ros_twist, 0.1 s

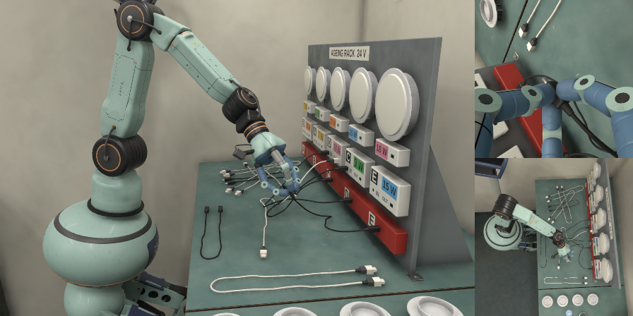R 414 -271 936, 39 -59 -71, -1 76 -64, 6, tips 0 -8 142, 12 5 144, -11 5 144. Base. Camera 247 -1053 1252, 6 96 -29, 100 -7 -4

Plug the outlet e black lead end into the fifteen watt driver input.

twist: {linear: {x: 0.065, y: -0.027, z: 0.001}, angular: {x: -0.18, y: 0.11, z: 0.97}}
gripper: {position: 0.002}
thumb: {thumb_x: 0.000, thumb_y: 0.000, thumb_z: 0.000}
index: {index_x: 0.000, index_y: 0.000, index_z: 0.000}
middle: {middle_x: 0.000, middle_y: 0.000, middle_z: 0.000}
cmd_vel: {linear: {x: 0.000, y: 0.000}, angular: {z: 0.00}}
